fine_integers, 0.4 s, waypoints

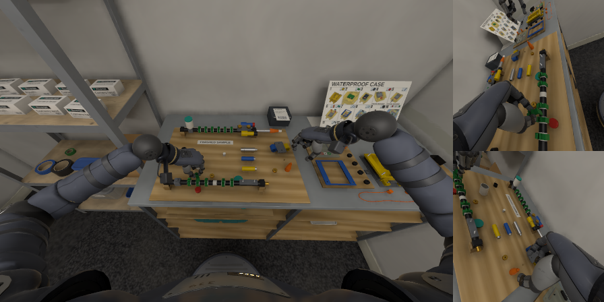R 477 -276 200, 1 0 -100, 82 57 1, 25, tips 15 19 124, 15 75 125, 6 43 74, -10 40 66, -22 39 59. L 434 114 125, 0 0 -100, -45 89 0, 0, tips 15 -35 125, 16 -57 126, 7 -45 63, -10 -42 56, -22 -41 51. Base. Head 0 50. Camera 127 0 630, 64 0 -77, 0 -100 0
47703,-27598,20030,14471,27805,64,2513,1491,1896,12423,1450,7486,12498,619,4331,7407,-1005,4016,6571,-2161,3911,5926,43394,11421,12502,7313,-30513,-34,35,1509,-3542,12463,1593,-5689,12570,663,-4466,6290,-1007,-4219,5595,-2193,-4140,5093,0,0,0,-29,8730

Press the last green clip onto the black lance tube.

47713,-27617,20007,14473,27814,74,2496,1504,1905,12425,1442,7446,12498,664,4350,7400,-1012,4017,6587,-2100,3904,5882,43631,5663,10495,701,-31369,31,0,1688,-4777,12038,1796,-4465,12145,660,-4479,6280,-1056,-4176,5631,-2155,-4149,5074,8,0,-1,-3,8726
